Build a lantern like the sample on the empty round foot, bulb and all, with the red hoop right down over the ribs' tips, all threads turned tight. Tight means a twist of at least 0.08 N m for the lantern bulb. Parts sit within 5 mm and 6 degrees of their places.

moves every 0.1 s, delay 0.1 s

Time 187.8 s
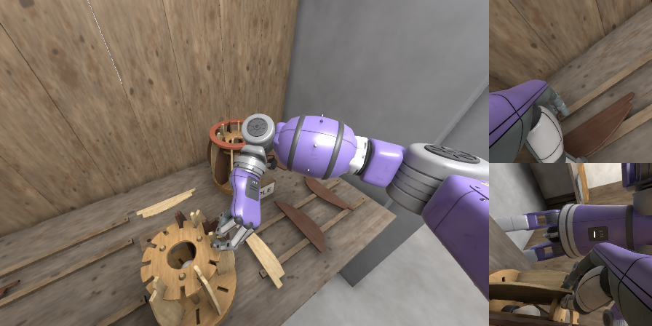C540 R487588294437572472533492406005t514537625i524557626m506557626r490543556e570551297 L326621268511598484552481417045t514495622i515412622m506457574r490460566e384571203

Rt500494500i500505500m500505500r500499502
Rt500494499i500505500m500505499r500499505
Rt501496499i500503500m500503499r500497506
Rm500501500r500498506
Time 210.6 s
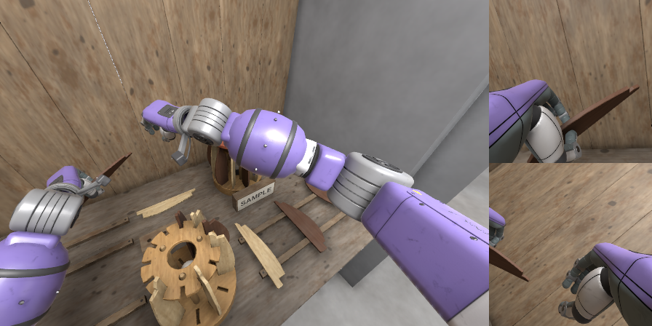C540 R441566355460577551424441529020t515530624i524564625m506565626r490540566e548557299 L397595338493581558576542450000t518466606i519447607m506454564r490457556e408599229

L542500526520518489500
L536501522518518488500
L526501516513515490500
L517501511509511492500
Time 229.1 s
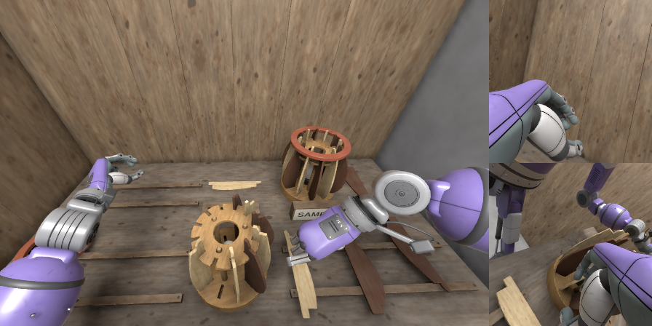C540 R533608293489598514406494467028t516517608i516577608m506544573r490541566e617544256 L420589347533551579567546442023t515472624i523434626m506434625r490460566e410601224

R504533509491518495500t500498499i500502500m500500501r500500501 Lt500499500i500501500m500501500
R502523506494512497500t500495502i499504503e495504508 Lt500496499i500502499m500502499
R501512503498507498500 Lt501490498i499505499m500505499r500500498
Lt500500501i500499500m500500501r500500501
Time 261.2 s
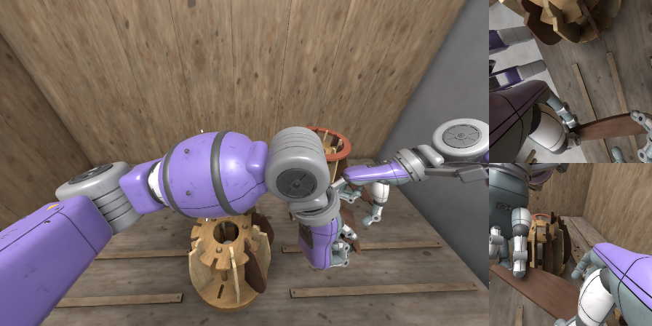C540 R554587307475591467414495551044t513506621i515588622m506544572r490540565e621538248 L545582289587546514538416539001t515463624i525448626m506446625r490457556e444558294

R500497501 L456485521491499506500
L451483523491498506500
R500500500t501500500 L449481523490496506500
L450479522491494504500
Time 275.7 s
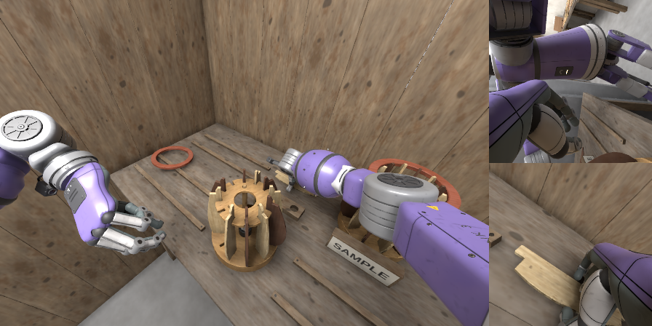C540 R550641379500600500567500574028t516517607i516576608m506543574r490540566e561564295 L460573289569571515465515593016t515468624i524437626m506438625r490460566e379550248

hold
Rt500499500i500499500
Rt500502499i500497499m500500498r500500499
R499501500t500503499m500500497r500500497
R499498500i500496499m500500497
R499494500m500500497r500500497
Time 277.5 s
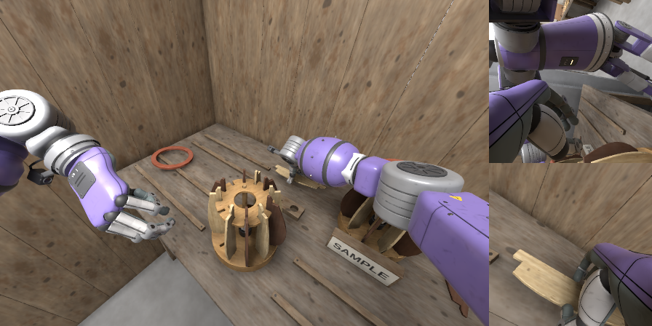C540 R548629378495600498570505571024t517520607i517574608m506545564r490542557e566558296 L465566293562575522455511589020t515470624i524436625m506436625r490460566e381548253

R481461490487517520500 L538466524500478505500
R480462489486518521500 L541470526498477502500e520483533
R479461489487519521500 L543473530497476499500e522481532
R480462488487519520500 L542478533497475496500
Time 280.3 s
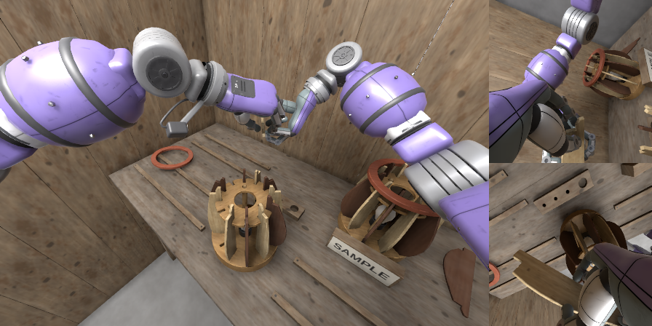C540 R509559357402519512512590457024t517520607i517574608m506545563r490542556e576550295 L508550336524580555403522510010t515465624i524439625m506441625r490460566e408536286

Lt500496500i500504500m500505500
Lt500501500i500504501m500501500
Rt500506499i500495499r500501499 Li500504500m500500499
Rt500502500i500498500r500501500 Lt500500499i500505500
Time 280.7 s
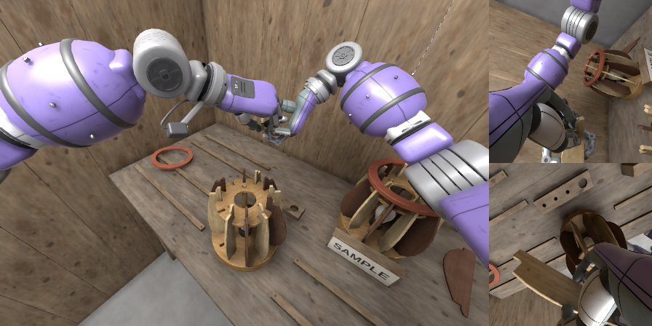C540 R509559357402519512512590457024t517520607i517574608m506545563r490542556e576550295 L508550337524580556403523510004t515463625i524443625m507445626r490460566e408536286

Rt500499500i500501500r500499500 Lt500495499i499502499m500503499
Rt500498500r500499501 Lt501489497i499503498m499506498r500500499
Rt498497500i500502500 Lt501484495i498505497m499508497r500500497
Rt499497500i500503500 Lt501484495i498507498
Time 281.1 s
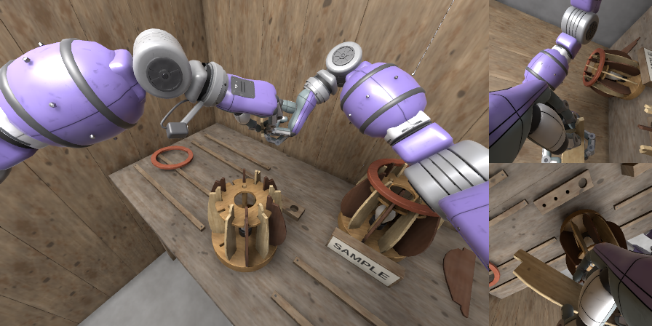C540 R509559357402518512512590457025t517519607i517574608m506545563r490542556e576550295 L508550337524580556403523510003t515463625i524445625m506446625r490460566e408536286

Rt499494503i499506503m500500502r500500501 Li498507498r500500497
Ri499505504m500499505r500499505 Lr500500497
Ri499503503m500498507r500499505 Lt501486495
Rt500499501m500499507r500499506 Lr500500497
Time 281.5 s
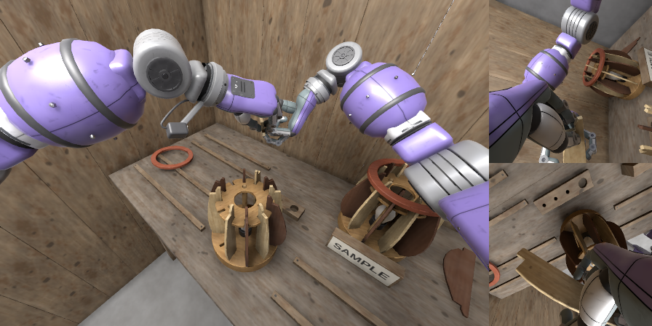C540 R509559357402519512512590457034t515514609i516580611m506544566r490542558e576550295 L508550337524580556403523510001t515462625i523445626m506446625r490460562e408536286

Rm500500505r500499505
Rm500501503 Li499507497m500508496r500499497
R502500500m500501502
R511498498
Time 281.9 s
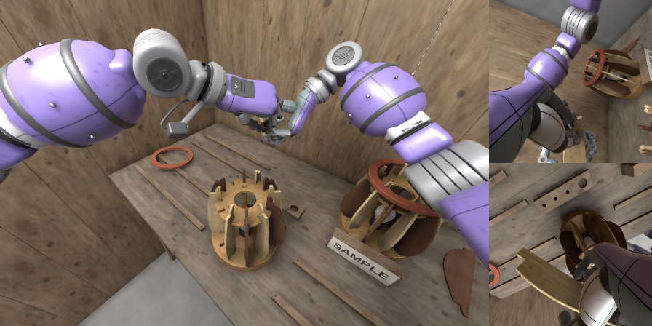C540 R509559357402519512512590457034t515513610i515581612m506543573r490540565e576550295 L508550337524580555403523510001t515462624i523445626m506446625r490460558e408536286

R522496496501500500500m500500501 L499500500500499500500r500499499
R531495492506499502500e526500487 L496503503495498499500
R535495488511497504500t500497504i500503504 L491507507489496498500
R543494482518494507500t500494510i500507511 L485511512483494497500r500499499
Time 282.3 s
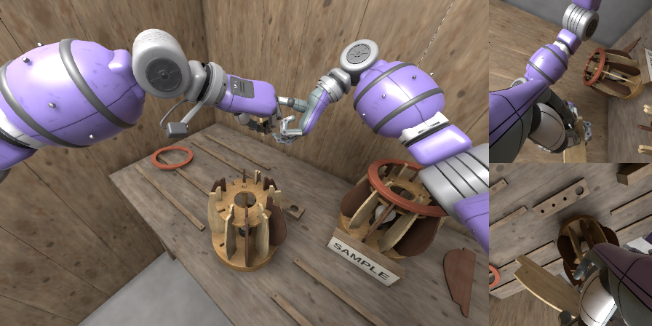C540 R517558355402517512511591461035t515513610i515581612m506544574r490540566e583550292 L507551337524581553403523508001t515462625i524446625m507446625r490458557e408536286

R549494477524492510500t500493511 L481514514478493496500
R551493475526492511500i500504506 L480515515476492496500
R551492474527492511500 L480516515476491496500
R552492475527492509500 L479517515476491496500
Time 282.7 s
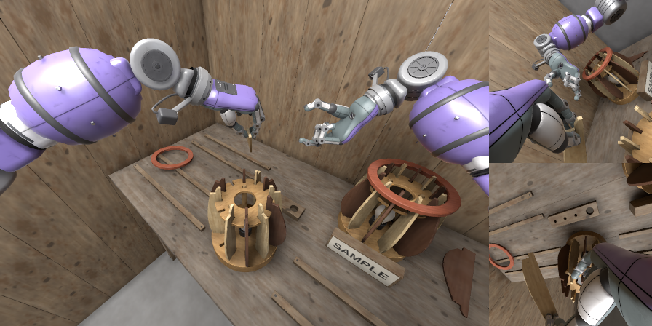C540 R538555345400501506501600494046t515505621i515588622m506544574r490540566e601556276 L500557342524593529405528489001t515462625i524446625m507446625r490457556e408539286

R553493476528492507500 L478517516475492496500
R552494477528493505500 L479517516476492496500
R554494478528494503500 L478518516476491496500e509503505
R555494478528495501500 L478518516476491496500e511502506
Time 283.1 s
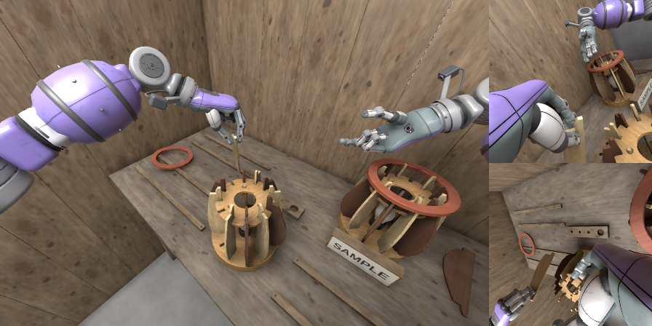C540 R561551334401490493489593534046t515505622i515589623m506544574r490540566e613557257 L490565348529596496409526467001t515462625i524446625m507446625r490457556e411543287

R553496478527496500500 L479517515477492496500
R554498479527496496500 L480519513476492496500
R554499480527496493500 L484519508478492497500
R554502481527496490500 L494518497485495498500
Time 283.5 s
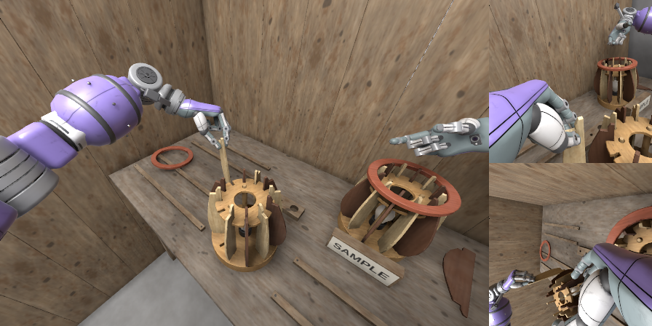C540 R585549324401497484487571569046t515505622i515589623m506544574r490540566e619554244 L481572353538586466416516448001t515462625i524446625m507446625r490457556e417545290

R553506481526496486500 L504514486492497499500
R551511481525496482500e504491493 L509510482
R550517482524494479500e503489495 L509507483499499500500
R543523485521492477500 L506503490i499505498m499509495
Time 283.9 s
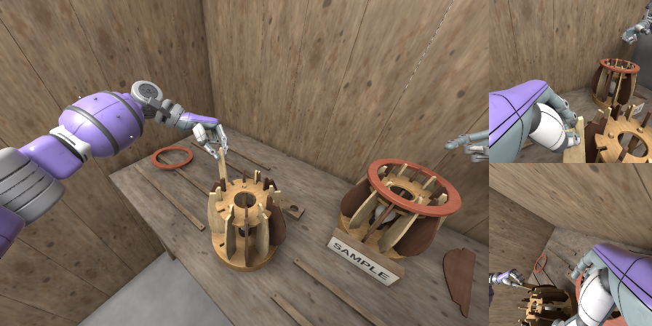C540 R609552316405525483494540591046t515505622i515589623m506544574r490540566e621551239 L482579348542579455420509441001t515462625i524446625m507446625r490457556e416549288

R540528486520491475500
R534533487518489474500
R529538488516487474500
R525543489515486474500
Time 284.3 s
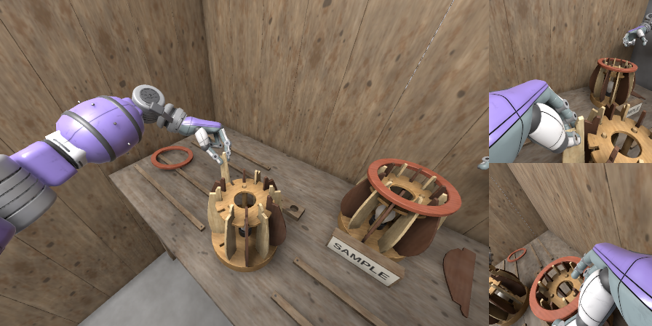C540 R626563310419557485492516598046t515505622i515589623m506544574r490540566e622549239 L483579345542579455420509441001t516462625i524445625m507447625r490457556e413550287

R521547489514484474500
R517551489513482475500
R514553489512482477500
R511554489511481479500
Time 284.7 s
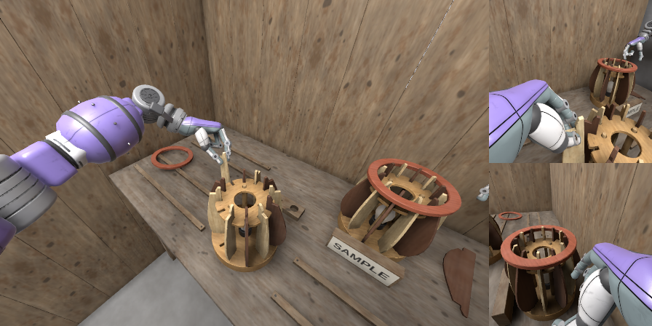C540 R638587305455588486470499595046t515505622i515589623m506544574r490540566e621554236 L483579345542579455420509441001t516462625i524445625m507447625r490457556e414550287

R509556489511481480500
R507553490510482482500e494519489
R506548490508483484500
R505537492506487488500
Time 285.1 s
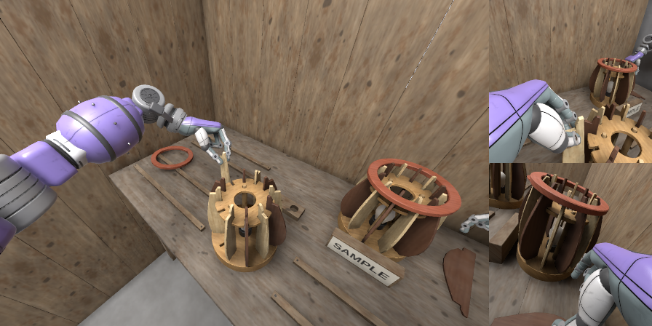C540 R644611300486599494444497583046t515505622i515589623m506544574r490540566e618564231 L483579345542579455420509441001t516462625i524445625m507447625r490457556e414550287

R503527495505491492500
R501513498503495495500
hold
hold
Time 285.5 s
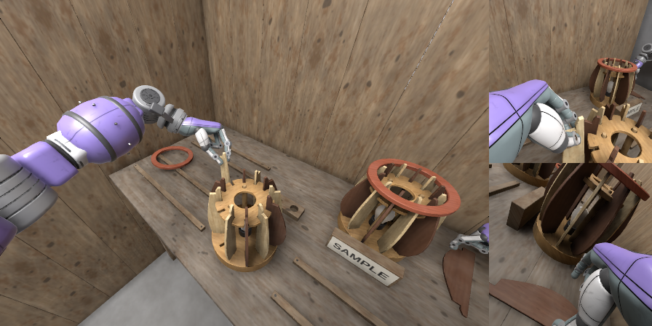C540 R646623298499600500433500574046t515505622i515589623m506544574r490540566e617568229 L483580346542579455420509441001t516462625i524445625m507447625r490457556e414550287

hold
R501510500 L502503498500503500500
R500521500 L504505496500506500500
R500524501 L505505496500506501500
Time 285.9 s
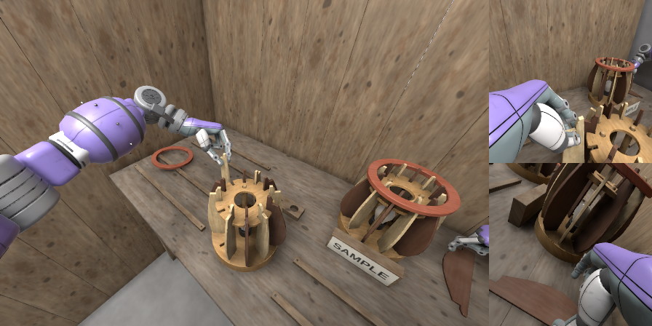C540 R646625298500600500432500574046t515505622i515589623m506544574r490540566e616569230 L484580345541579455419509442001t516462625i524445625m507447625r490457556e414551288

R500521501 L504504496500505501500
R500511500 L502505497
L500506499
R500500500 L500504500
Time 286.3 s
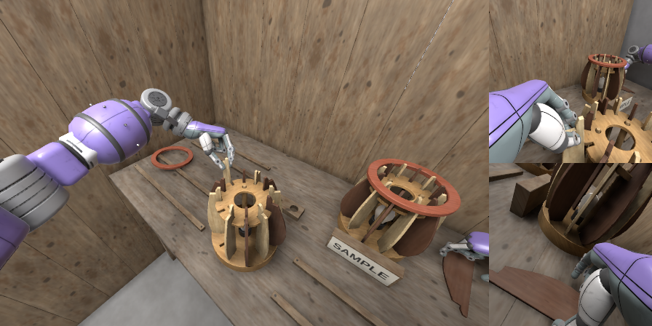C540 R646633298500600500432500574046t515505622i515589623m506544574r490540566e614572232 L485583343537579452415508448001t516462625i524445625m507447625r490457556e417551289

hold
L500500500
hold
R500501500
R500505500 L500500500
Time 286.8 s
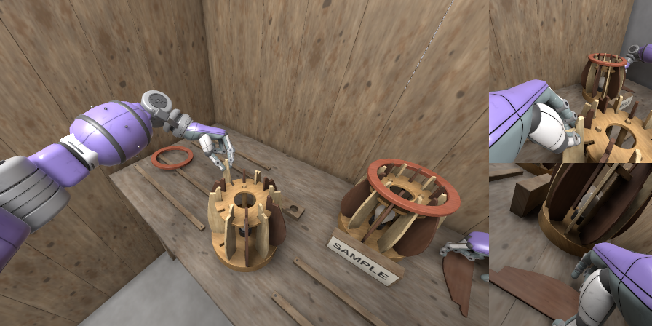C540 R646633298500600500432500574046t515505622i515589623m506544574r490540566e614572232 L485583343537579452415508448001t516462625i524445625m507447625r490457556e417552289

R500509500 L500501500
R500511500500500501500 L501503500
R500511500t500502498i500497496 L500504500
R500509500t500506491i500495492 L500505500
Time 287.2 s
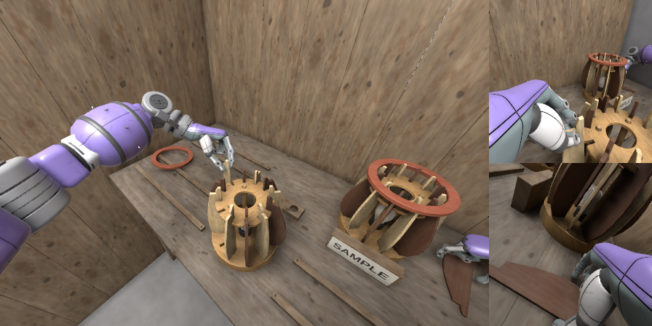C540 R646637298499600500432500574046t515505622i515589623m506544574r490540566e614573234 L485584343537579452415508448001t516462625i524445625m507447625r490457556e417552288

R500507500i500495492 L500505500
R500507500t500506492i500496493
R500505500t500505492i500496492
Rt500502499i500499500
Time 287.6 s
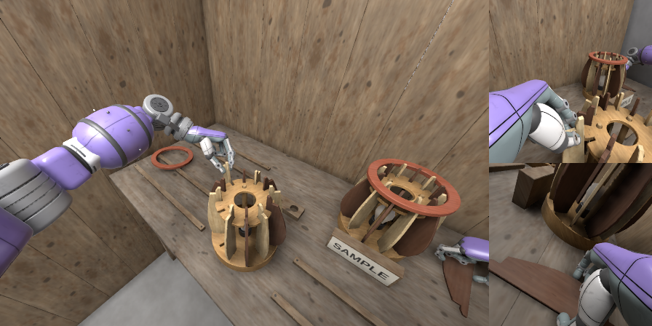C540 R646640298499600500432500574037t516511613i515583614m506544574r490540566e613573236 L485586343537579452415508448001t516462625i524445625m507447625r490457556e417553288

R500502500t499503500i500497502m500500499r500500499
Rt500504502i501496504m500500497r500500497
hold
R500499499m500500497r500500497 Lt500486495i499504499m498509495
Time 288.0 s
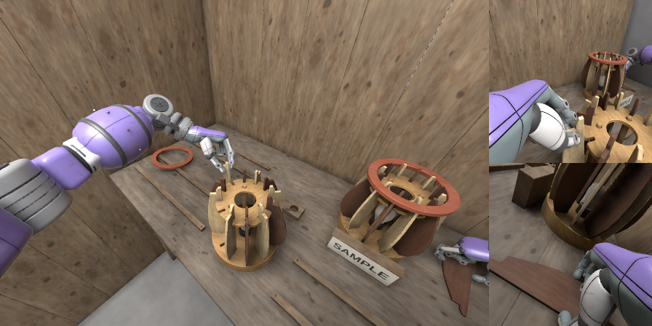C540 R646640298499600500432499574035t516513611i515581614m506544572r490540564e613573237 L485586343537579452415508448001t516462625i524445625m507447625r490457556e417553289

R500496499i500496500m500500497r500501497
R500494499i500496499m500500497
R500493500t500503499m500500497
R500495500t499504499i500496499r500501499
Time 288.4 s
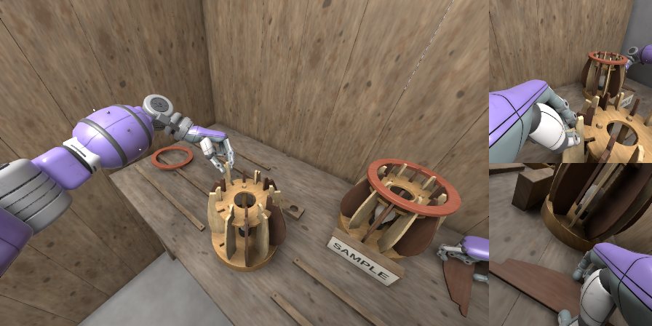C540 R646638298499600500432500574033t516514612i515580614m506544569r490541560e613573235 L485586343537579452415508448001t516462625i524445626m506447625r490457556e417553288

Rt500505499i501495499m500500498r500501498
Rt500506499i501494499m500501498r500501498
Rm500500497r500501497
R500498500i500493498m500500497 L500500499501500500500
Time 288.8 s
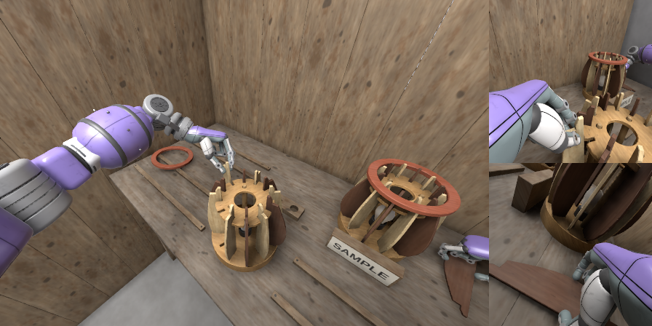C540 R646637298499600500432500574033t515514611i516580614m506544566r490542558e613573235 L485586343537579452415508448001t516462625i524445626m506447625r490457556e417553288

R500487500m500501498 L503501495503501502500
R499474499499501501500r500500499 L506501490506502503500e488496496
R495462496497501506500 L507501488507501504500
R489454493494501511500 L507502488506501504500
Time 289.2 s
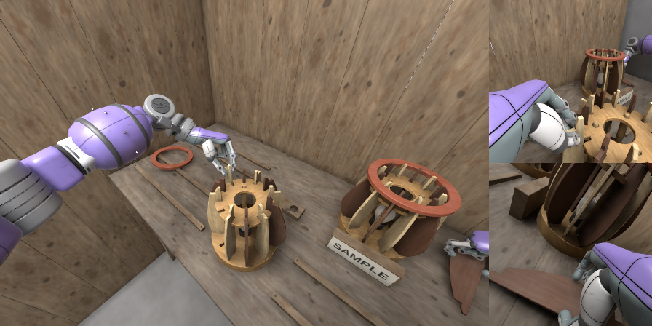C540 R645629297498600499433500574033t515514611i515579613m506545563r490543556e615571232 L487586340534583456414509450001t516462625i524445626m506447625r490457556e415552287

R483450491491501515500t500504499m500500499e510479496 L505503493504501502500
R477453488489501518500t500502499 L502506497502500501500t499489496m499506497
R468458485487500519500t500498496i500503495m500498511r500497510 Lt500496499i500501499m500502499
R459467482485500518500t501497496 Lt500501500i500499500m500499500
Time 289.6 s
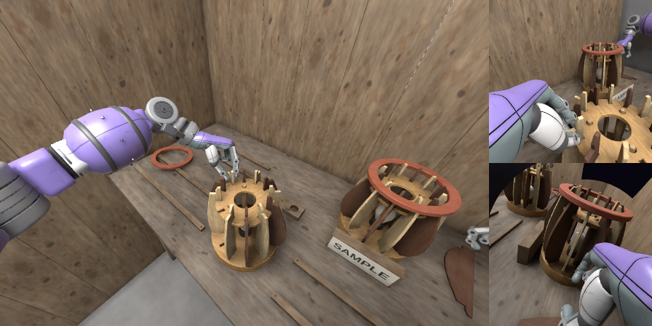C540 R636608292475596485435495576024t515521610i516573612m506545563r490543556e619563229 L488588338531587461413509451002t515462625i524445626m506447625r490457556e411552285

R453477482483499516500i500502497e501498484 Lt500501500i500498500m500499500
R449485483483498513500t501504499i501496499e501497483 Lt500502500i500498500m500498500
R447491483483497510500e501495483 L500499500t500502500i500497500m500498500
R466497489489498506500i500495500e501496490 Lt500505500i500495500m500494500r500501502
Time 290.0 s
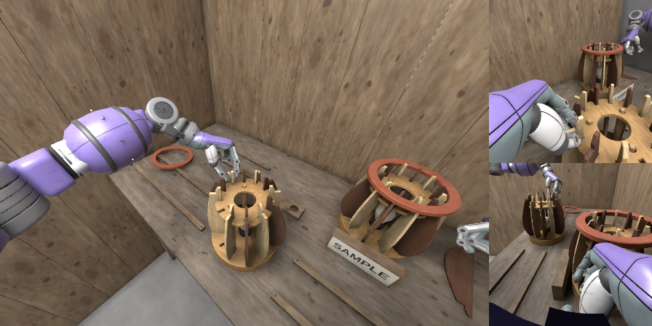C540 R614598284457582463434500575024t516520606i517574607m506543574r490540566e619563223 L488588338531587461413509451006t515464625i524442626m506444625r490457556e411552286

R487500496i500495500 Li500495500m500494500r500501505
Rt500501500i500495500 Li500497500r500501505
Rt500501500i500495500 Lr500501506
R500500500500500500500t500503500i500495500 L500500500r500501505
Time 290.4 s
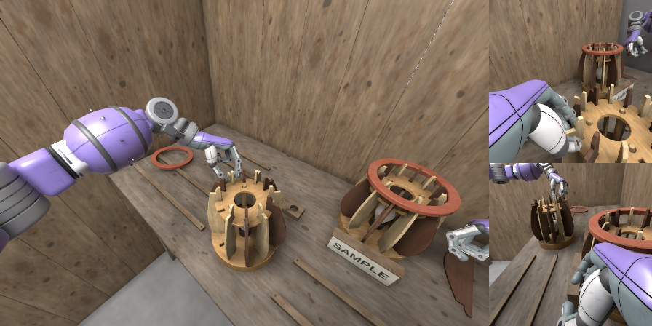C540 R608597282455578457433503574017t517523606i517568607m506543574r490540566e619562220 L488588338531587461413509451016t515469625i524437626m506438625r490459561e411552285

Rt501504500i501495500 Lr500501504
Rt501504500i501495500
Rt501504500i501495500 L500499500r500500501
Rt500504500i500495500 L499494502r500500501
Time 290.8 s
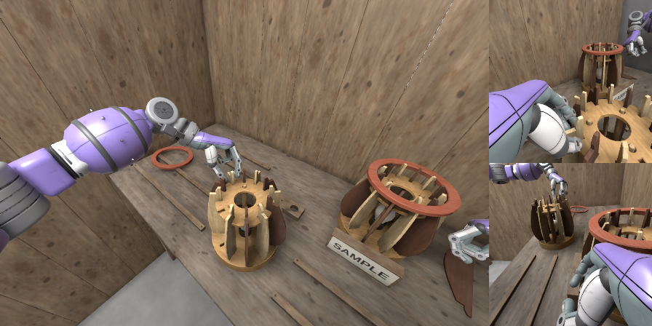C540 R608597282455578456433503574010t517527606i518562608m506543574r490540566e619562220 L488588338531587461413509451016t515469625i524437626m506438625r490460565e411552286

Ri500495500 L497483506
Rt500504500i500495500 L495475506502502499500t500502500i500498500m500497501
Rt500504500i501495500 L495471500506506498500
Rt500504500i501495500 L496476497507507497500m500498500
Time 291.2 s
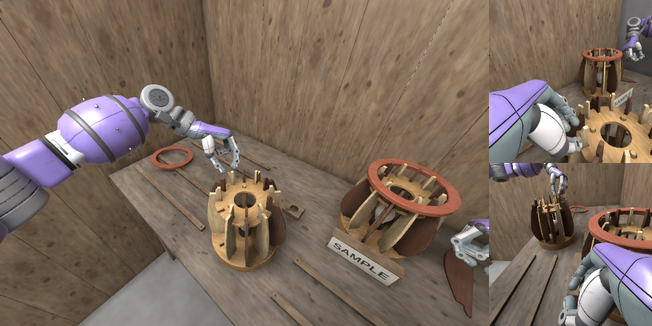C540 R608597282455578456433503574003t517532607i519556608m506543574r490540566e619562220 L487580340531587462412511453018t515470625i524437626m506437625r490460566e412549286

Rt500504500i500496500 L498488498
Rt500504500i500497500 L500498499
Rt500504500
Rt500504500 L500500500
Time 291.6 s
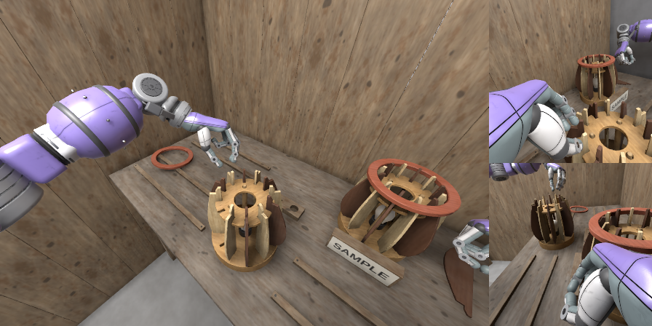C540 R608597282455578456433503574000t517537607i519552608m506543574r490540566e619562220 L486575339531588465410515458020t515471625i524436626m506436625r490460566e411548286

R505499501502499500500t500497500i499509500
R516498503505497500500t500490500i498514499
R529496505509495498500t500485500i498518499
R541494508512492496500t499483500i498518500
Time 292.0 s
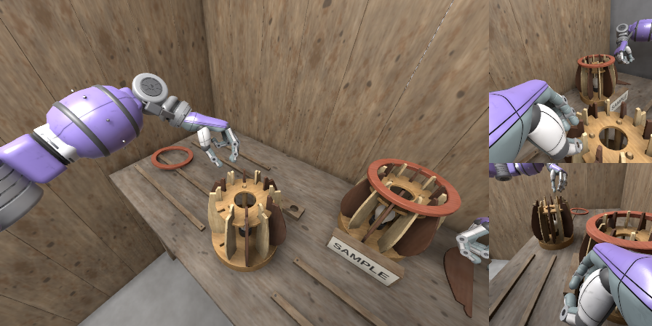C540 R613597283457580459431499572005t517532607i518562608m506543574r490540566e620561222 L486575339531588465410515458020t515471625i524436626m506436625r490460566e411548286

R548492509513491490500t498485504i498517505
R550490509512491481500t497484512i498517514
R548495509510491474500t498487514i499509513
R541504511508493470500i500506508
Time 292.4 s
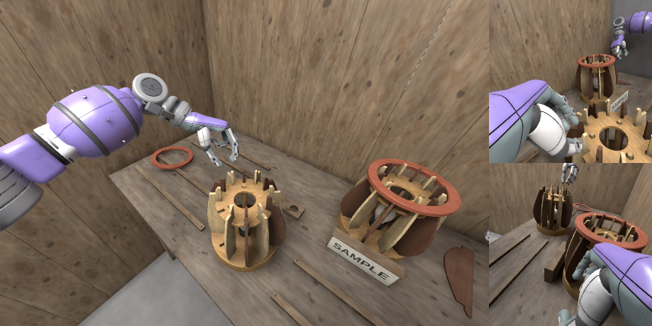C540 R635594287479593471422501562037t515512615i515585618m506543574r490540566e622551230 L486575339531588465410515458020t515471625i524436626m506436625r490460566e411548286

R533518513509496472500t499497503
R523536515511500481500t500499501i500502501e498513492
R512548515512503492500t501499500
R503550514513506503500
